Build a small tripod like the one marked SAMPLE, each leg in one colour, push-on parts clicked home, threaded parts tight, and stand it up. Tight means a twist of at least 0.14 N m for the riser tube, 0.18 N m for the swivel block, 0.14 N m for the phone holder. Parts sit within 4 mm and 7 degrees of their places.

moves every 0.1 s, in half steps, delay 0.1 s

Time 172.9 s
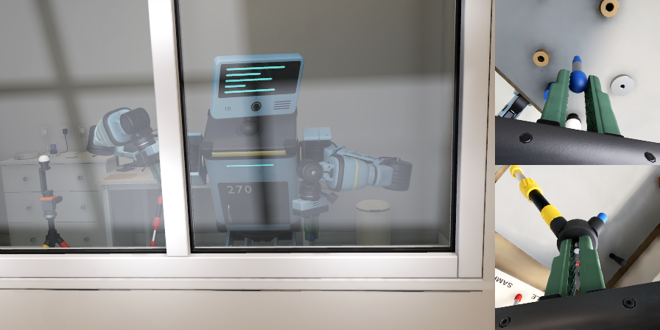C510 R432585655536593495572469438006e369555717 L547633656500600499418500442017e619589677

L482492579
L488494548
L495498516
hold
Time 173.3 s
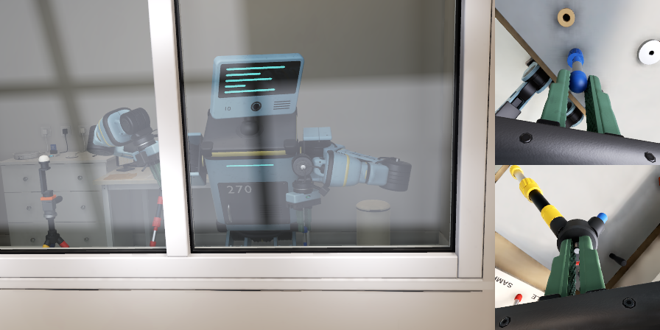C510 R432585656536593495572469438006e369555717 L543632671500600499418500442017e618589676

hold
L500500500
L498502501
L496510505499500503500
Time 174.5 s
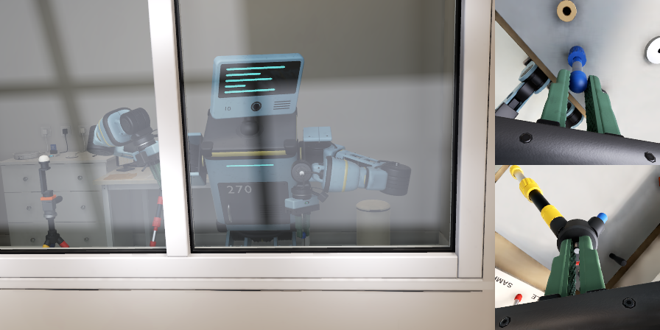C510 R432585655536593495572469438006e369555717 L542637672499600499418499442017e618592676

hold
L500508500
L500514500
hold
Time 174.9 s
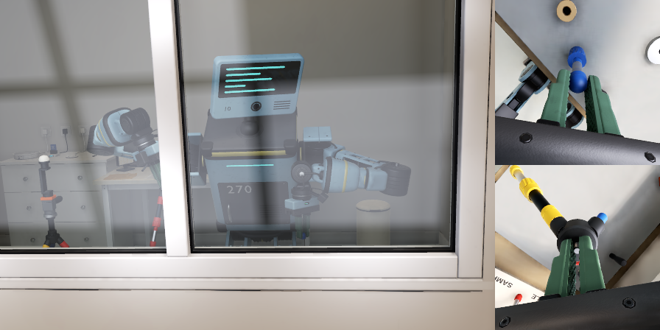C510 R432585655536593495572469438006e369555717 L542638672499600499418499442017e618593676

L500508500500500500520
hold
hold
hold
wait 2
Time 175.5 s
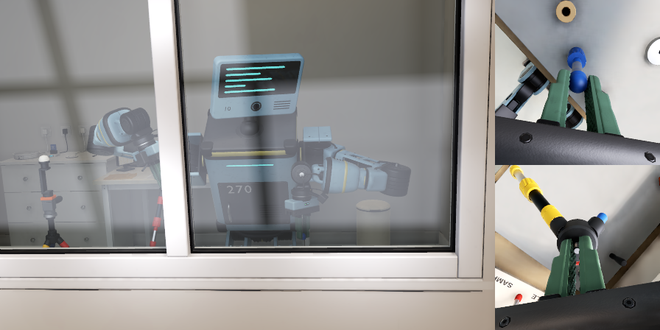C510 R432585656536593495572469438006e369555717 L542638672499600498418499442018e618593676

L500504500
Le504492500
L500502500
L500518500502500499500
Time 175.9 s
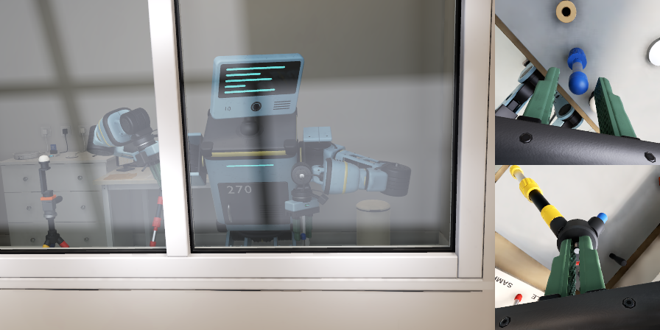C510 R432585655536593496572469438006e369555717 L542639672499600499418499442037e618593677

L502534499
L502548499502500499500
L500552500
L498554501
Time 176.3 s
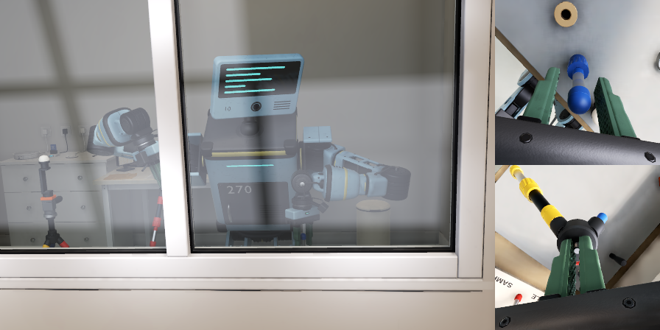C510 R432585655536593495572469438006e369555717 L542647672500600500418500442037e618596677

L500550500
L500540500
L500530500
L501528502
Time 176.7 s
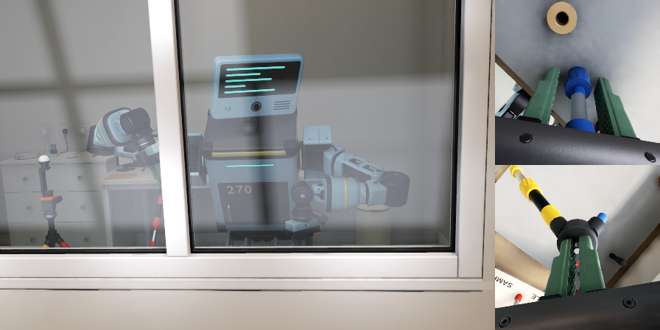C510 R432585656536593495572469438006e369555717 L542656672500600499418500442037e618601679

L503536501
hold
L504534503504500500500
hold
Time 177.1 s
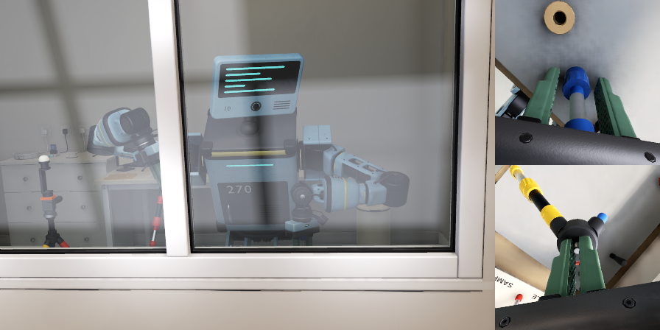C510 R432585656536593495572469438006e369555717 L542656672500600498418499442037e618602679

hold
R516502487501500486500 L505534504504500498462
R533504477499500473500 L505532504
R540506473498500467500 L504520503
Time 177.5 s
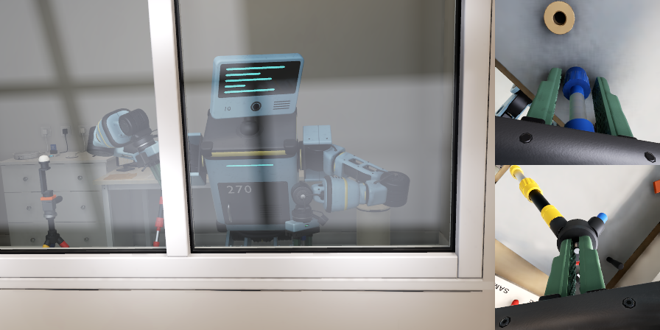C510 R434585655542591496570464438006e369556717 L542656672500600498418499443027e618602679

R540504473497500465500 L501506502e501494497
R538504474497500465500 L500490500
R538504477498500467500 L501472493
R536504478498500467500 L510458472500504500500
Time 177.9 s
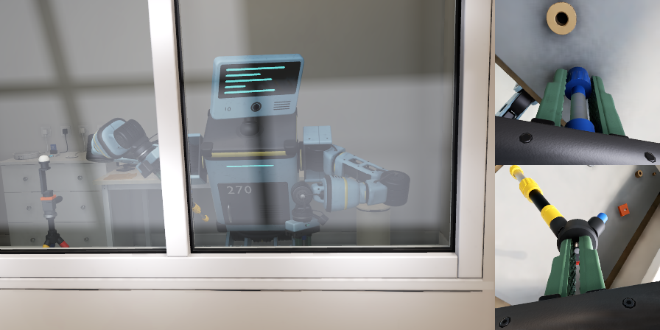C510 R442586649563577494559447439006e368562715 L542655672500600500418500443023e618601678

R536504478497502465500 L522458449500510500500
R536502478497502465500 L533460432500514500500
R536502478498500467500 L538460420499514498500
R536502478496500468500 L541460416499516498500
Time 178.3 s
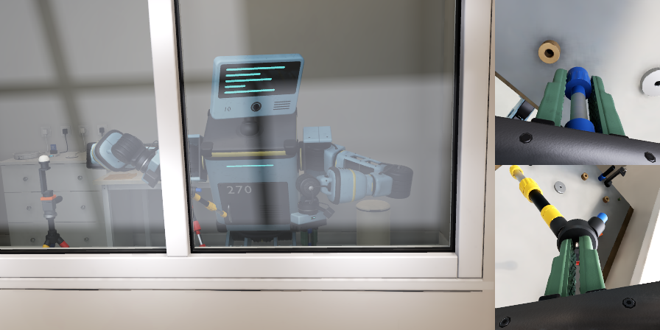C510 R450587644580559491543432441006e367568714 L547646660500600500414500449023e621595679

R534504479496500468500 L541462416500516500500
R520500487497500479500 L539462417500516500500
L539462417499516498500e495474491
R500498500e500494500 L540466414499516498500
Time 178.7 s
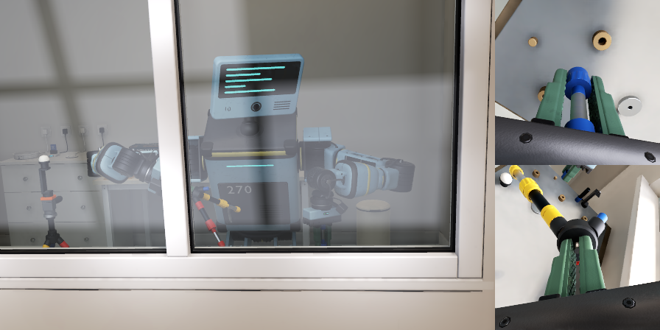C510 R455587640589544490531424442006e368574711 L556638642499600500409500459023e622591680

L541474413499516498500
L540486412499516498500
L539496417499516498500
L526500447
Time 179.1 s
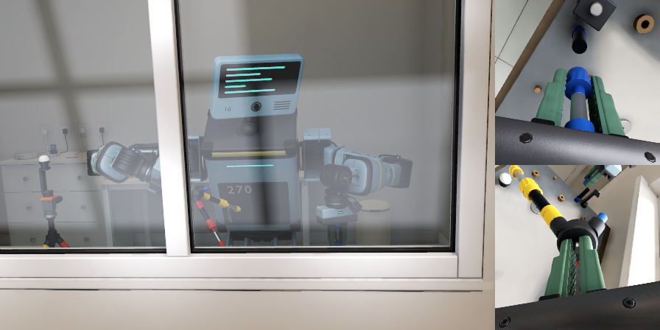C510 R455587640589544490531424442006e368574711 L564633624500600501404500471023e619587677

hold
hold
L498500501500502500500
hold
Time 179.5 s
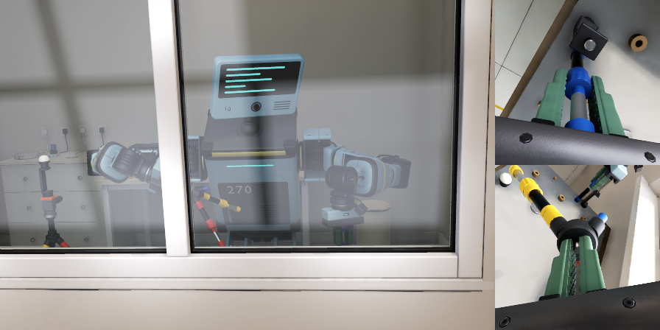C510 R455587640589544490531424442006e368574711 L567633619500600500404500473023e617587675

hold
hold
hold
L500514504
L499526507498500501500
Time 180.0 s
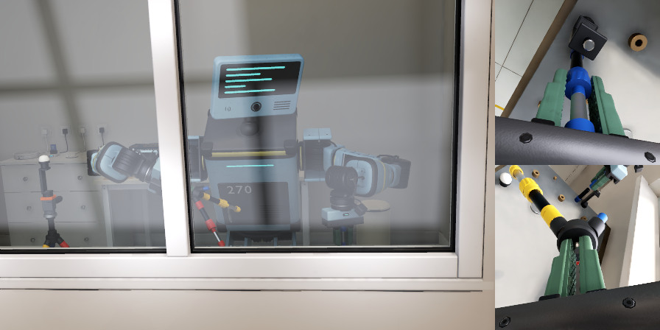C510 R455588640589544490531424442006e368574711 L566634619500600500403500474023e617587675

L501528506
L501520502
L500512500
hold
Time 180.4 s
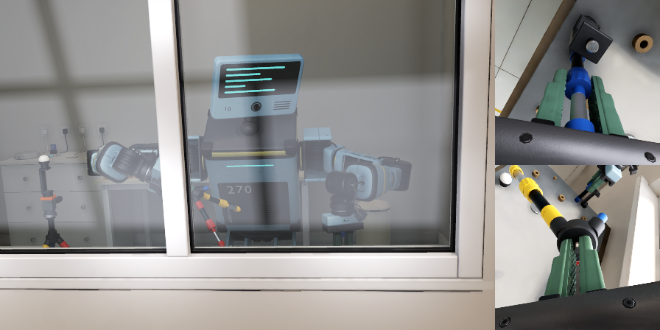C510 R455587640589544490531424442006e368574711 L567638620500600499403499474023e618589676

hold
hold
L500510500
L500522500
L500528500
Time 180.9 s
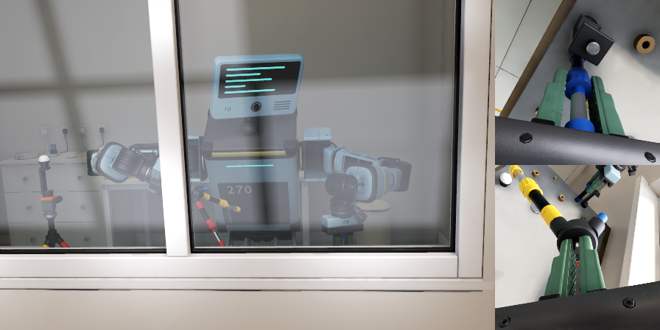C510 R455587640589544490531424442006e368574711 L566640620500600499403499474023e618590676

L501536502
L501536502
hold
hold
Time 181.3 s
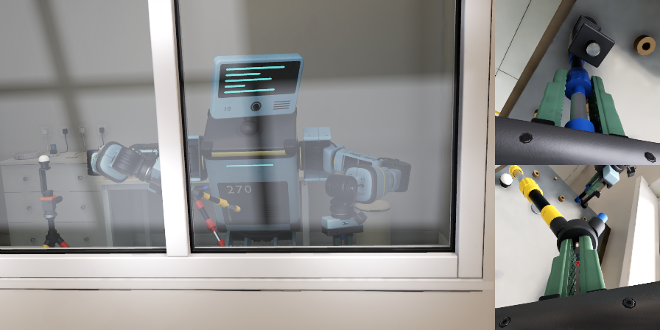C510 R455587641589544490531424442006e368574711 L566640620500600498403499474023e618590676

hold
L501534502
L503522501
L501506502
L498486501e498486496
L492466502502498504500
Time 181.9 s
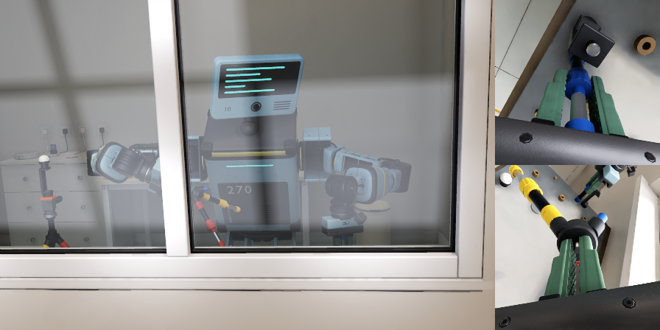C510 R455588640589544490531424442006e368574711 L566640620500600499403499474023e618590676

L471452505505496513500
L449452507509494525500
L435454506513494532500
L430456506514492533500
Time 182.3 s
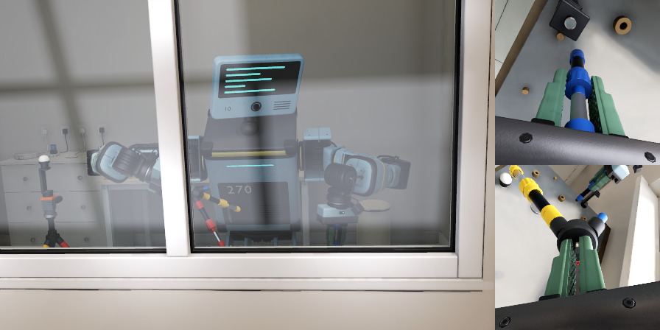C510 R455587640589544490531424442006e368574711 L559630621487599504405489470023e617587675

L429456507515492535500
L428454510515492535500
L427454508515492535500e485500490
L429454507515490535500
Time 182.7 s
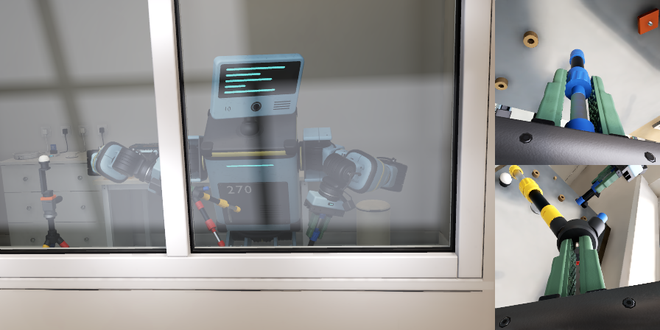C510 R455588640589544490531424442006e368574711 L543620623462592513413469463023e613588672

L429452507515492535500
L429450507515492535500
L430450506514492533500
L430452509517494534500
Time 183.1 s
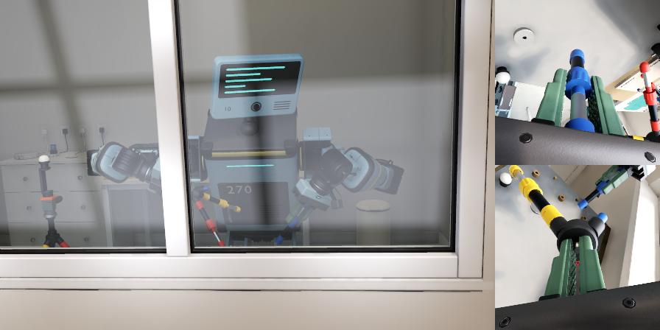C510 R455588640589544490531424442006e368574711 L528610624439577519426453453023e609589669

L430452509518496533500
L430450506518496533500
L430448506518496533500e474514489
L433448507519494535500e473514488
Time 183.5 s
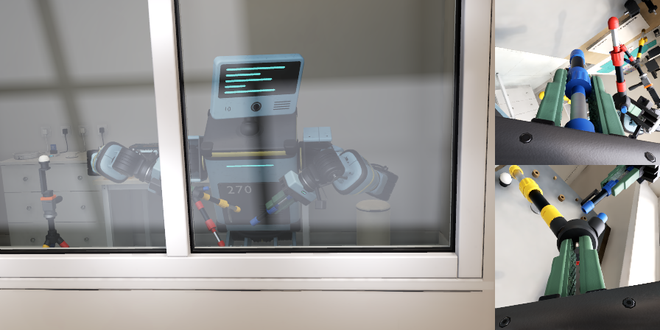C510 R455588640589544490531424442006e368574711 L513599625422557525440443443023e603593667

L433448507519494535500
L433448507518496533500
L433446507518496533500
L438452507517496532500
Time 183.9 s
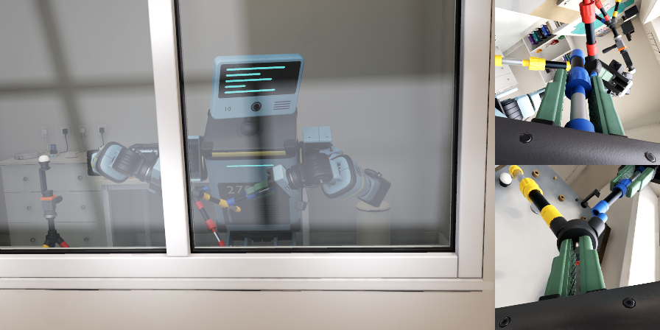C510 R455588640589544490531424442006e368574711 L499588626410532528457439433023e596597664

L462470502511496519500
L488490500504498507500
L500498500
hold
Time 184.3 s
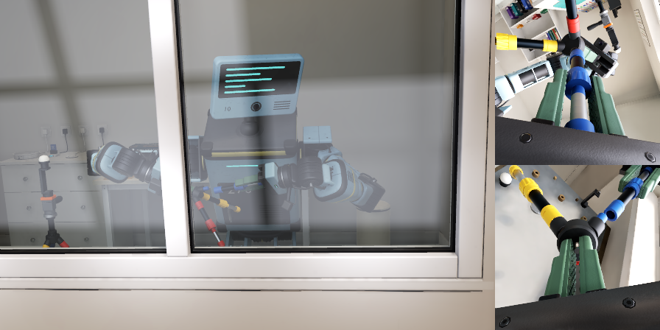C510 R455588640589544490531424442006e368574711 L492582627406519528466439428023e591601663

L497500504
L489494513499498503500
L479490523499494503500
L478494521
